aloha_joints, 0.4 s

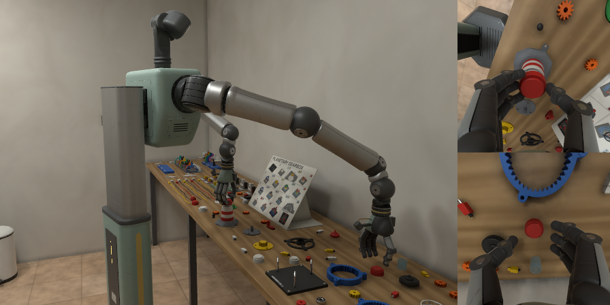R joints 72 51 -122 36 -51 27 13, 503 -642 60, -1 0 -100, 26 96 0, 55, tips 0 -37 145, 23 36 146, 0 36 147, -23 36 147. L joints 81 21 -114 108 -67 -15 7, 400 71 112, -1 0 -100, 98 19 -1, 42, tips 0 28 145, 23 -23 146, 0 -32 147, -23 -23 145. Torso joints 844. Base. Camera -599 -1323 602, 58 80 -15, 81 -59 -1
[1.422, 0.361, -1.985, 1.884, -1.162, -0.270, 0.113, 0.33, 0.000, 0.028, 0.145, 0.023, -0.023, 0.146, 0.000, -0.032, 0.147, -0.023, -0.023, 0.145, 1.260, 0.893, -2.125, 0.632, -0.884, 0.472, 0.232, 0.44, 0.000, -0.037, 0.145, 0.023, 0.036, 0.146, 0.000, 0.036, 0.147, -0.023, 0.036, 0.147, 0.844, 0.000, 0.000, 0.000]

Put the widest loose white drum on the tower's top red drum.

[1.391, 0.354, -2.000, 1.855, -1.136, -0.294, 0.090, 0.22, 0.000, 0.019, 0.143, 0.023, -0.022, 0.145, 0.000, -0.018, 0.144, -0.023, -0.022, 0.145, 1.114, 0.751, -2.183, 0.376, -0.774, 0.629, 0.276, 0.43, 0.000, -0.037, 0.145, 0.023, 0.035, 0.146, 0.000, 0.035, 0.147, -0.023, 0.035, 0.147, 0.844, 0.000, 0.000, 0.000]
